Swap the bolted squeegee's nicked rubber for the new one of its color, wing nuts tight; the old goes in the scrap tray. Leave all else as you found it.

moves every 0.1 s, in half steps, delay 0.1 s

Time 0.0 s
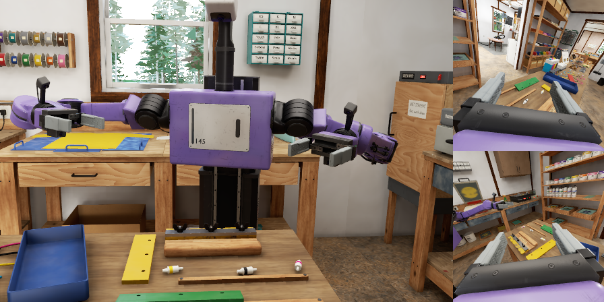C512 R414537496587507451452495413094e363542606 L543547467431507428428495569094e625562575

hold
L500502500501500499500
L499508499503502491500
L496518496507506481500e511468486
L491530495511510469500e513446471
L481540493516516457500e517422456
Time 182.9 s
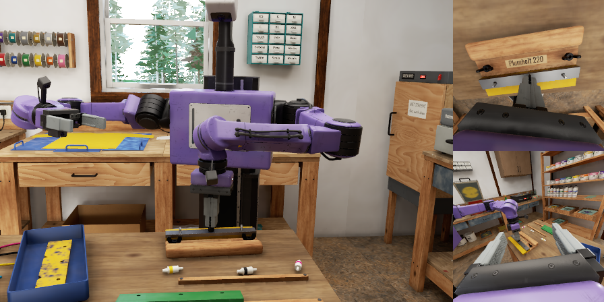C512 R415537495587507452452495412094e363541605 L490595483500600500402499522003e571543504

L501524499500554500500
L501524499501554499500
L501524499501552499500
L501524499501552499500
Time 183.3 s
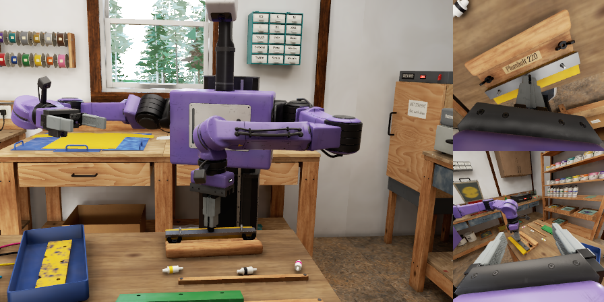C512 R415537496587507452452495412094e363541605 L490595483500600499413500549003e571541504

L501524499501552499500e500504500
L501524499501554499500e500504500
L501524499501554499500e500504500
L501524499501554499500e500502500
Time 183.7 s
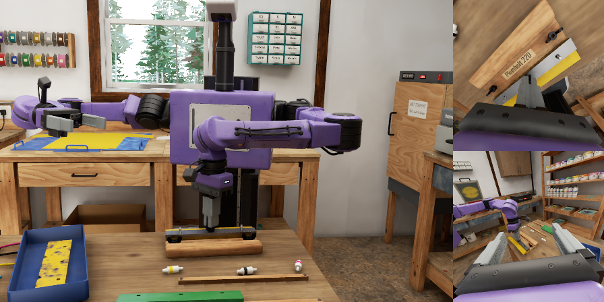C512 R415537496587507452452495412094e363541605 L490595483500600499430500572003e571540504

L501524499501554499500
L501524499501554499500
L501524499501554499500
L501524499501556499500
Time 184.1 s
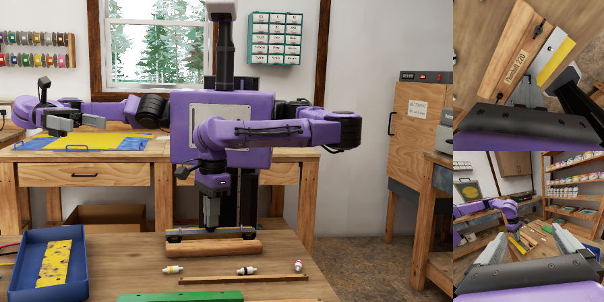C512 R415537496587507452452495412094e363541605 L490595483500600499454501589003e571538504

L501524499501550499500
L501524499501540499500
L501524499501530499500
L501524499501524499500
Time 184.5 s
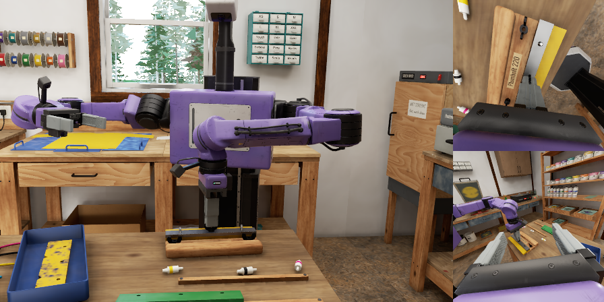C512 R415537496587507452452495412094e363541605 L490595483500600499478501598003e571537504

L501524499501522499500
L501524499501522499500
L501524499501522499500
L500502497500496500500
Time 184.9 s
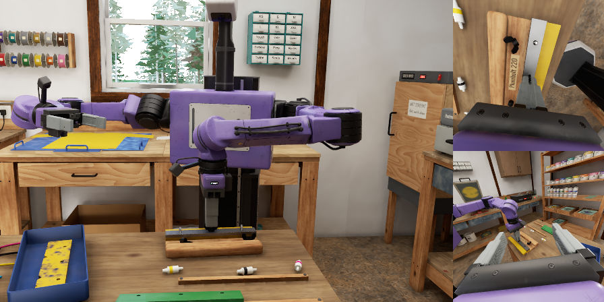C512 R415537496587507452452495412094e363541605 L490595483500600499488501599003e571536504

hold
hold
L500502497
hold
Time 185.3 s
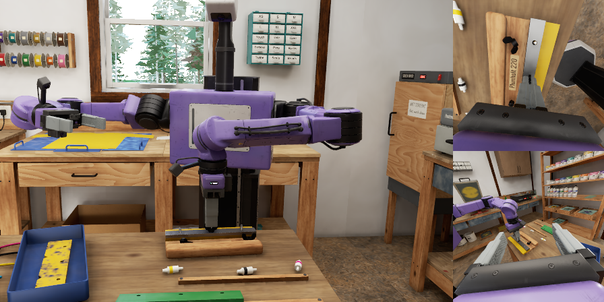C512 R414537495587507452452495412094e363541605 L490595483500600499488501599003e571536504

L500502497500498500519
hold
L500494500501498501500
L500476500501498501500
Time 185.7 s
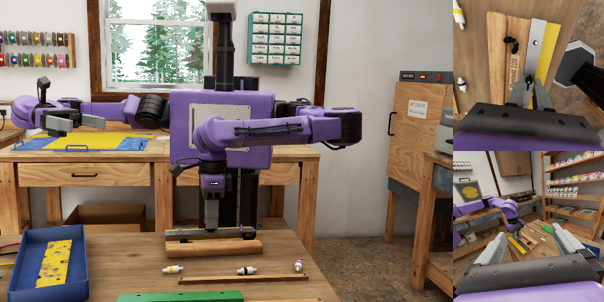C512 R414537495587507452452495412094e363541605 L490595482500600499487501599022e571536504

L504462501501484501504
L510462498500458500500
L520472497501426499500
L527484495501396499500
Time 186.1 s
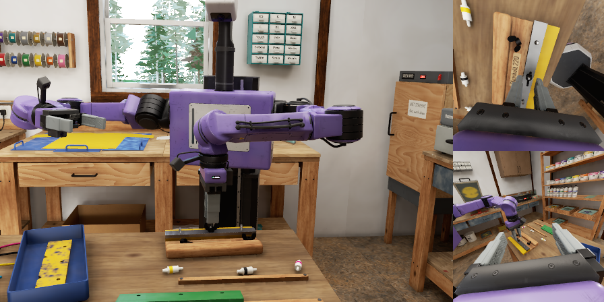C512 R414537495587507452452495412094e363541605 L490591483499600500479500598026e572534504

L531492494500376500500
L534498493500364500500e527526506
L535502495500360500500e527532506
L537502493501358499500e527532506
